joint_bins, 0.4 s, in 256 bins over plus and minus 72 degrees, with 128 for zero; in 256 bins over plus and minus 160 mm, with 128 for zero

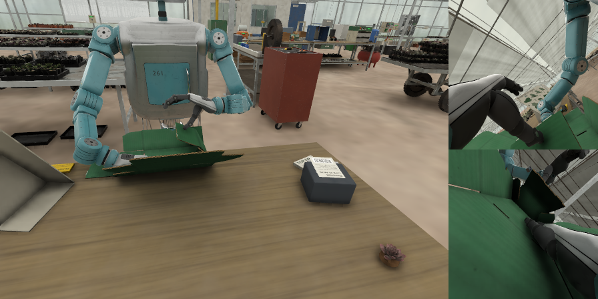R joints 47 19 -36 52 96 -70 -90, 532 -104 771, 3 38 -93, 5 92 38, 30, tips 55 104 75, 27 143 97, 4 154 102. L joints 29 23 -25 100 108 -54 -67, 463 12 979, 14 -81 -58, -10 57 -82, 96, tips 15 6 123, 22 -106 124, 5 -106 125. Torso joints 292. Base. Camera 1249 -22 1287, -84 23 -49, 24 97 3

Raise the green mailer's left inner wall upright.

128 128 128 128 128 128 128 39 128 128 128 128 128 127 128 128 128 122 122 133 116 138 121 108 255 129 129 128 128 128 128 128 128 128 128 128 128 128
